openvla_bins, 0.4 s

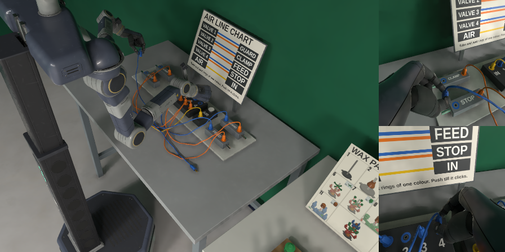R 54 -150 1627, -9 19 98, 99 -8 11, 2, tips 16 36 124, 16 60 125, 7 45 62, -10 43 55, -22 42 51. L -259 -390 1792, 30 93 23, -84 37 -40, 2, tips 16 -35 123, 16 -60 125, 7 -45 63, -10 -43 56, -22 -42 50. Base. Camera 1980, 1 -72 -70

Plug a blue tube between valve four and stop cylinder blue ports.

127 134 133 131 129 124 0 127 126 129 127 131 129 128 128 128 128 128 128 128 128 128 141 144 121 125 116 106 0 128 128 128 128 128 128 128 128 128 128 128 128 128 128 128 128 128 128
